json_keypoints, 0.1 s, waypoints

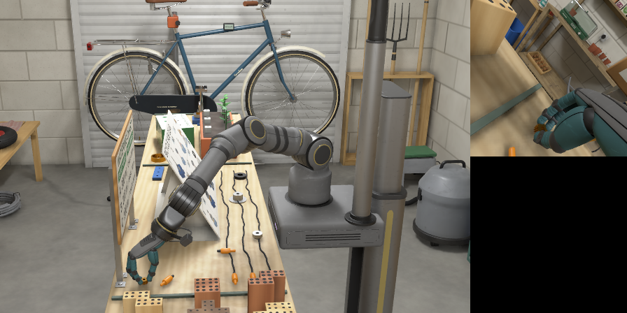R 538 414 21, 0 0 -100, 99 17 0, 9, tips 13 28 105, 20 49 106, 5 50 105. Base. Camera 401 1606 766, -6 -94 -34, -100 7 0
{"arm": {"points": [537.8, 413.4, 141.1, 523.7, 411.4, 21.1, 551.9, 416.2, 21.1], "thumb": [12.6, 28.2, 104.6], "index": [20.2, 49.1, 105.8], "middle": [5.5, 49.6, 105.0]}, "base": [0.0, 0.0, 0.000]}

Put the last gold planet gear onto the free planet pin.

{"arm": {"points": [523.5, 412.2, 160.3, 513.8, 411.1, 40.3, 533.5, 414.3, 40.3], "thumb": [13.4, 36.6, 101.7], "index": [19.2, 42.9, 103.4], "middle": [5.3, 46.6, 103.8]}, "base": [0.1, 0.6, 0.000]}
